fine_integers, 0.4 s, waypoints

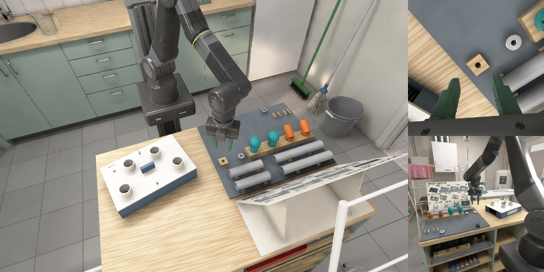R 561 114 108, 0 -1 -100, 55 84 0, 41. Base. Camera 1084 -108 800, -64 19 -74, 33 94 -5
56123,11356,10753,8983,30083,-77,4089,0,0,0

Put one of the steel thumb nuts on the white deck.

56644,16664,8238,15516,27268,86,4089,-9,-13,-3
